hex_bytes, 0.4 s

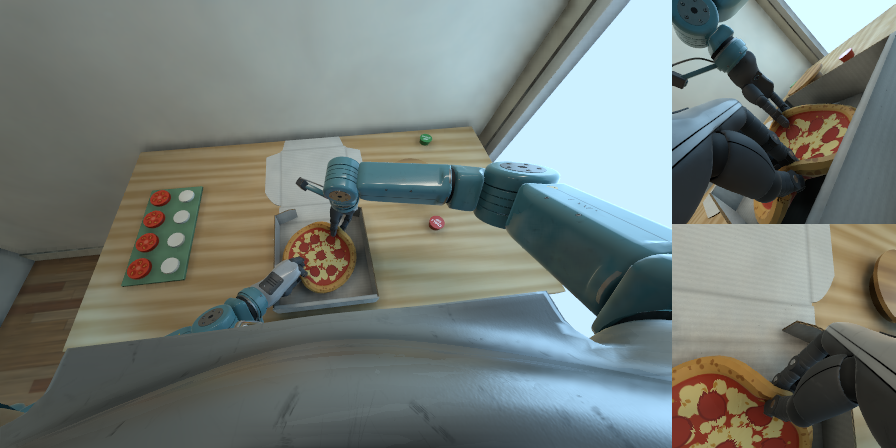R -1 569 290, -27 88 -39, 50 47 73, 0, tips 14 35 125, 22 48 125, 4 50 125. L -87 570 165, 25 90 36, -51 44 -74, 0, tips 15 -36 125, 21 -51 126, 4 -51 126. Base. Camera 1416, 0 88 47, 100 0 0

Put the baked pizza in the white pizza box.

7FC81F847800800800FFF8008008007FF80F7F8800800800804824847800800800FFF800800800800800800800800800800800800
